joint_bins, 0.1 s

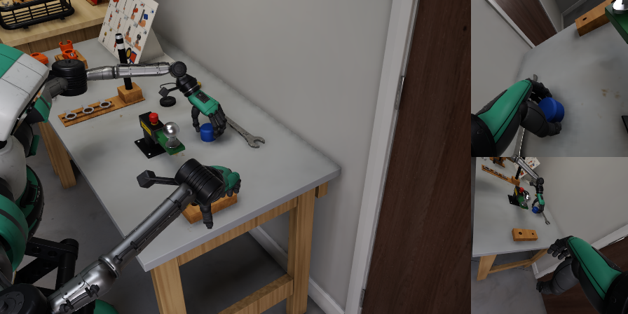R joints -50 119 80 101 128 -60 -35, 540 -149 250, 4 13 -99, 34 93 14, 66, tips 15 6 125, 21 88 126, 4 88 126, -12 88 121, -27 87 109. L joints 76 72 -65 70 113 -59 -56, 589 455 28, 0 -1 -100, -74 67 -1, 57, tips 15 -11 124, 21 -83 125, 4 -83 125, -13 -84 122, -28 -81 109. Torso joints 129. Base. Camera 483 -895 946, 11 79 -61, 98 -18 -4

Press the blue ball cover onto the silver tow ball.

128 128 128 128 128 128 128 176 128 128 128 128 128 128 128 128 128 128 128 128 128 128 128 128 128 128 128 128 128 128 125 128 125 128 128 129 128 128 128 128 128 129 128 128 130 128 128 128 128 128
